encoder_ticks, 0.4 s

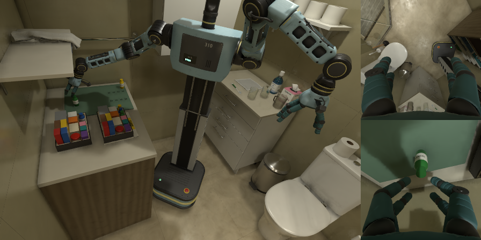R joints -29 46 40 61 47 -48 -73, 222 -775 115, 21 -41 -89, 89 46 0, 37, tips 18 -27 131, 19 27 132, -19 27 131, -19 -27 131. L joints 147 -14 119 115 -141 -65 16, 326 464 461, 0 0 -100, 0 -100 0, 112, tips 19 66 131, 19 -66 131, -19 -66 131, -19 66 131. Torso joints 921. Base. Camera 1005 190 863, -75 -19 -64, -35 93 13
1722,2576,2504,2744,2585,1498,1214,37,18,-27,131,19,27,132,-19,27,131,-19,-27,131,3720,1894,3399,3353,445,1307,2227,112,19,66,131,19,-66,131,-19,-66,131,-19,66,131,921,0,0,2048

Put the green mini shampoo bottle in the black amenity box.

1766,2569,2467,2684,2585,1545,1189,24,18,-20,130,19,16,129,-19,18,129,-19,-18,129,3720,1895,3398,3353,445,1308,2226,112,19,66,131,19,-66,131,-19,-66,131,-19,66,131,921,0,0,2048
